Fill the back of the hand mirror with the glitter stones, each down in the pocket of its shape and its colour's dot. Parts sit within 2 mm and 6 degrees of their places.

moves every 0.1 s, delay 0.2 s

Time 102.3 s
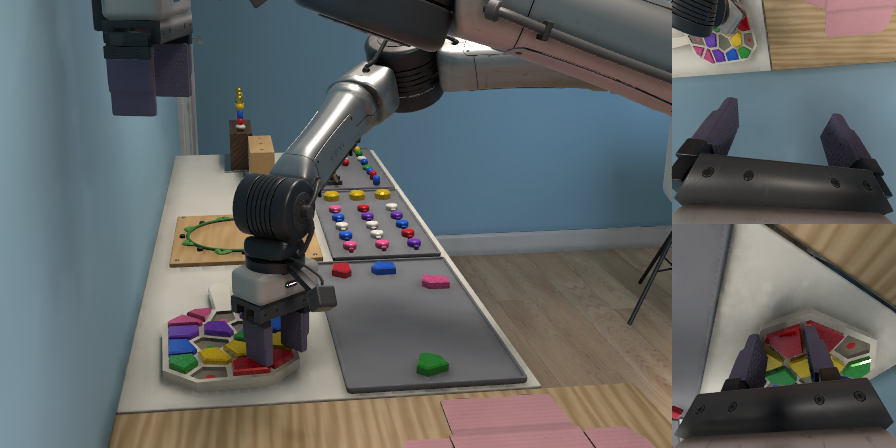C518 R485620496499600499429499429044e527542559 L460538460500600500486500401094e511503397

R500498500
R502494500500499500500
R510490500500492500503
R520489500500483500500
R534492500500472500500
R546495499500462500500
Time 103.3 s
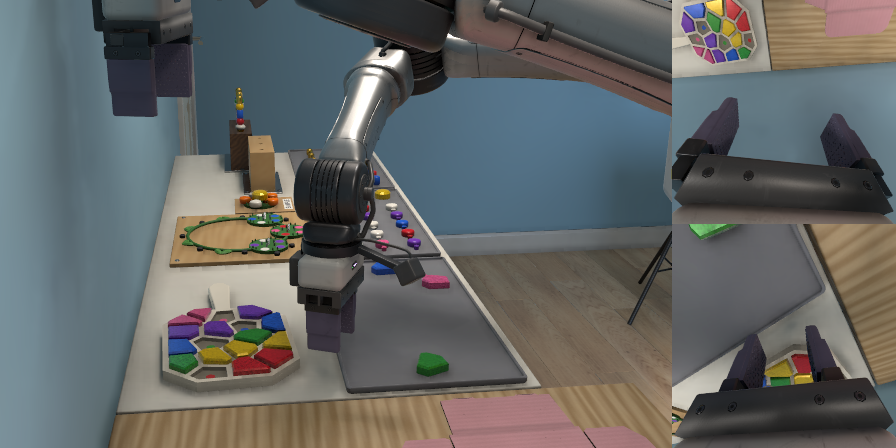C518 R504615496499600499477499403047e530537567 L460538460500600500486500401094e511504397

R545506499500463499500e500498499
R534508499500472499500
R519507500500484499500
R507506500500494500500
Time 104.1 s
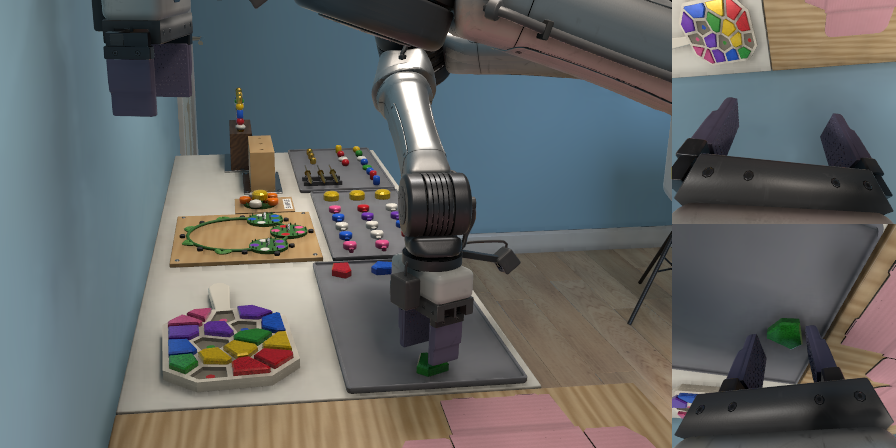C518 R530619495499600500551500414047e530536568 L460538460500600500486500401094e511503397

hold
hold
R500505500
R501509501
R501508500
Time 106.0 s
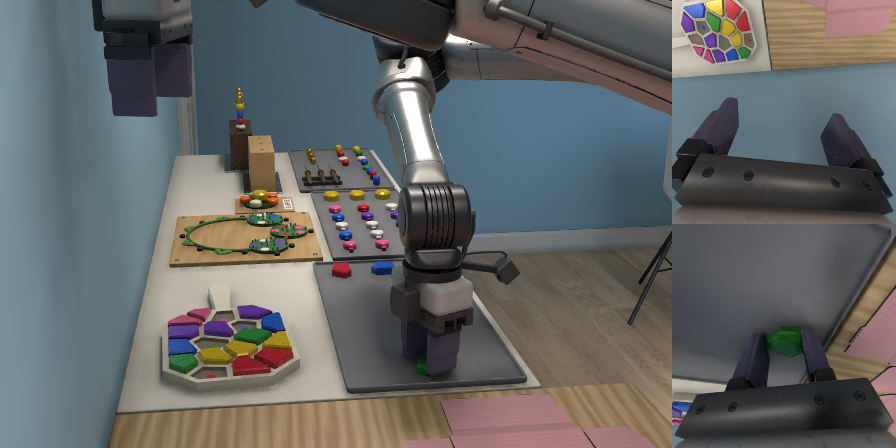C518 R531622495500600500552500414038e530539568 L460538460500600500486500401094e511503397

R477482504500516500500
R459485507500527500500
R446490510500537500500
R438495511500542500500e499500498
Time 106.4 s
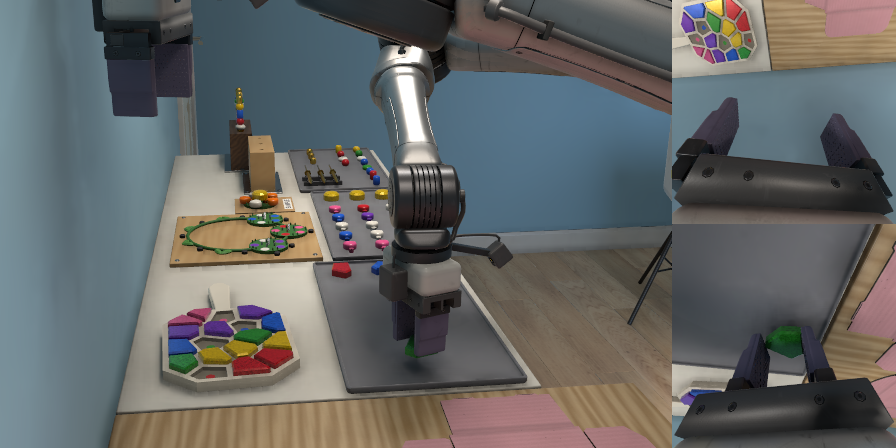C518 R526616496500600500541500409038e531535570 L460538460500600500486500401094e511503397

R437498511500543501500
R436499510500543501500
R437501511500543500500
R437502511500543500500
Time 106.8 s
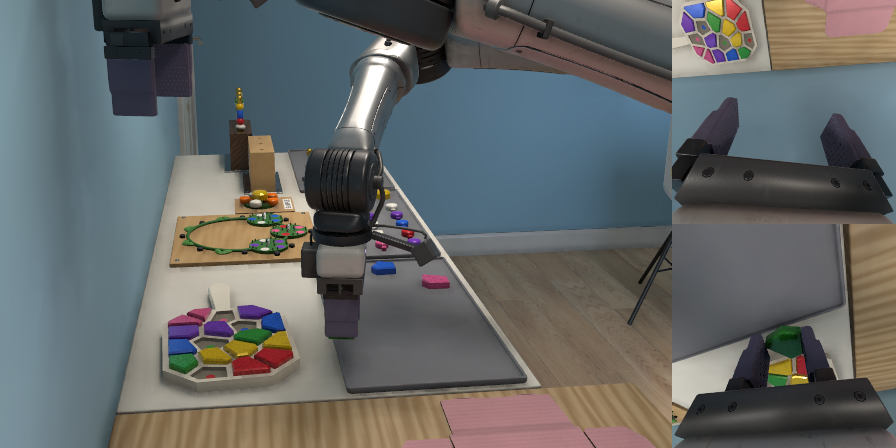C518 R501613500500600500485500401038e531535569 L460538460500600500486500401094e511503397

R439504511500541501500
R448506509500535501500
R461508507500527501500
R478508503501516501500
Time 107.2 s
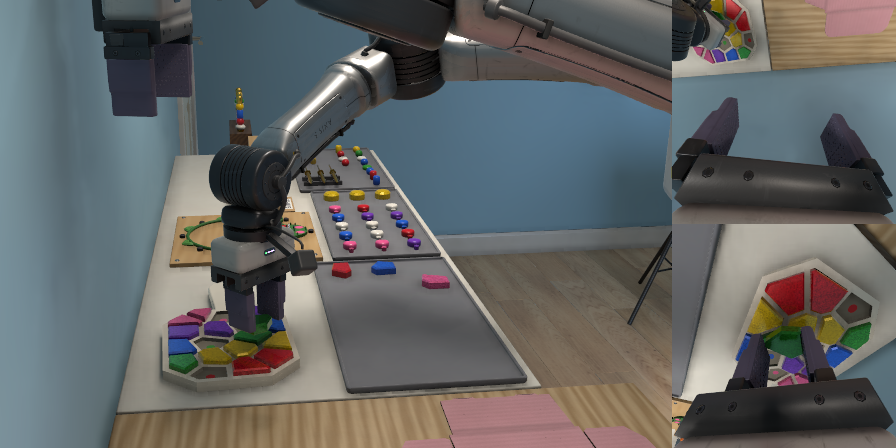C518 R475614505501600500430500429038e528539561 L460538460500600500486500401094e511503397

R491507501
R498505500
R500503500500500500500
hold
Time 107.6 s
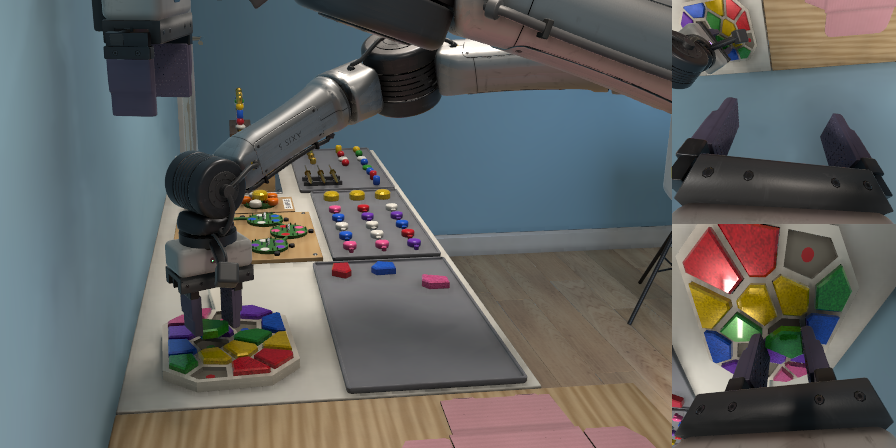C518 R464616507500600500414500450038e525543554 L460538460500600500486500401094e511503397

hold
hold
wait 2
R500503500
R500505500499500499500
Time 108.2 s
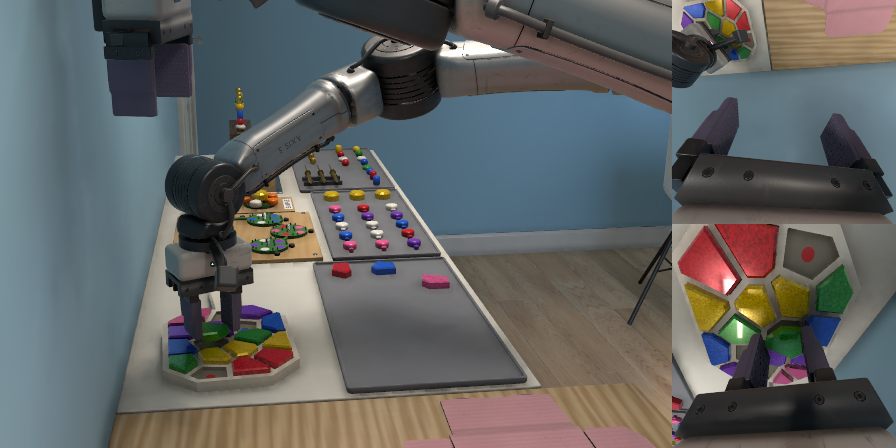C518 R464617507500600500414500450038e525544554 L460538460500600500486500401094e511503397

R500506500
R500505500
R500504500
R500502500500500500510
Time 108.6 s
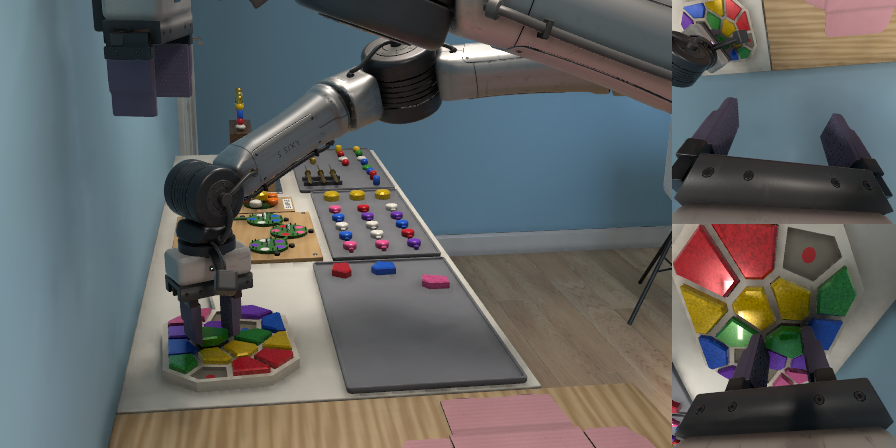C518 R464619507501600499414500450038e525545554 L460538460500600500486500401094e511503397

R500501500500500500505
R500501500
hold
hold
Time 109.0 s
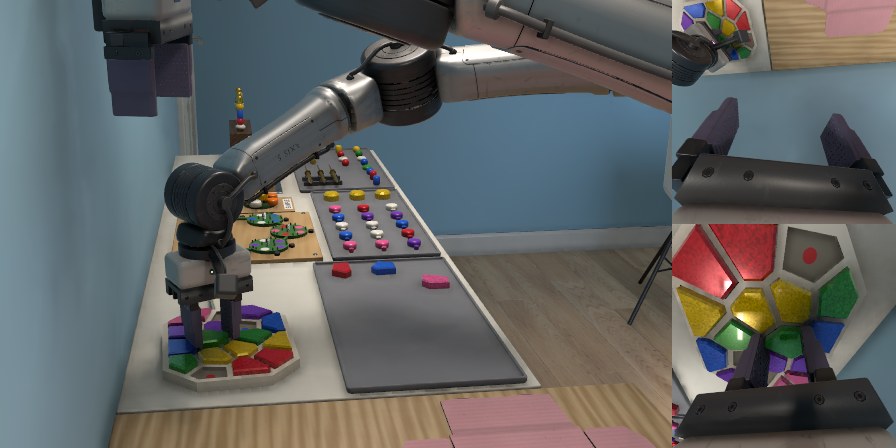C518 R464620507501600499414500450041e525546553 L460538460500600500486500401094e511503397

R500501500
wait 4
R500497500
R502494501500501500503
R509490507500502500500
R519490514500503500500e507485526
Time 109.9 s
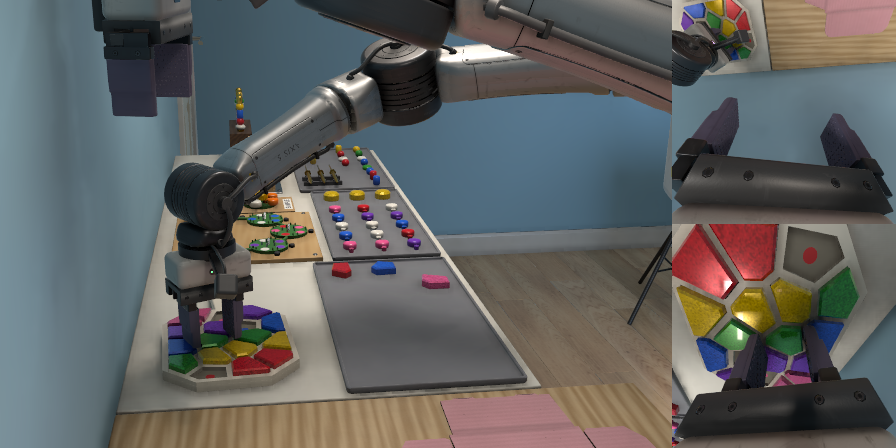C518 R464620507501600499414500450043e525546553 L460538460500600500486500401094e511503397

R532492525500506500500e514482541
R544494532500508500500
R550497536501509500500
R551498537500510500500
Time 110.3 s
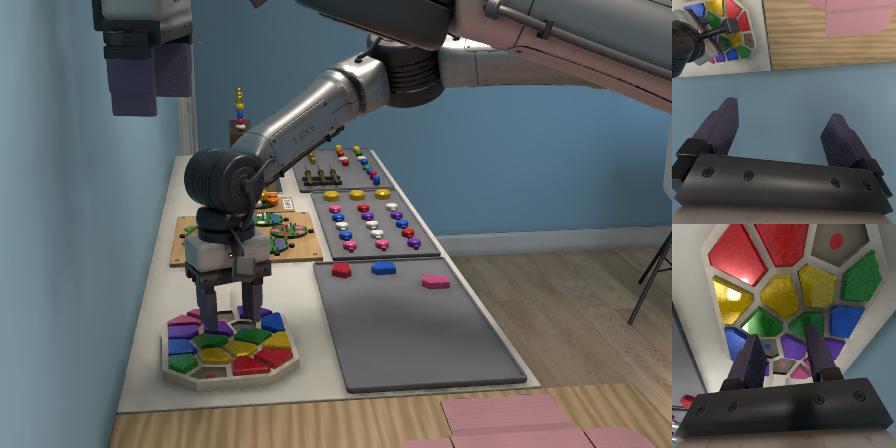C518 R471616513500600499411500454046e529540564 L460538460500600500486500401094e511504397

R551500537500510499500
R552501537500510499500
R552501537500510499500
R551501537500509500500e542494541
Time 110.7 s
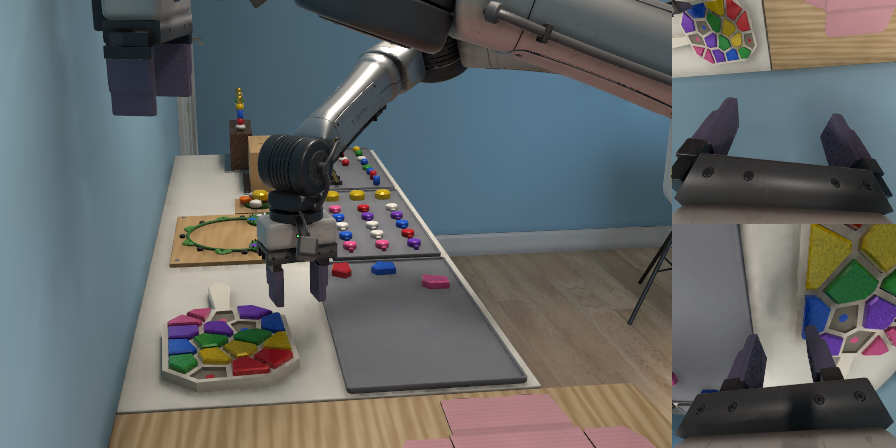C518 R493615528500600500406500467046e541535585 L460538460500600500486500401094e511504397

R551500537500509500500
R551501537500510500500
R551504536501510499500
R550504535501509499500
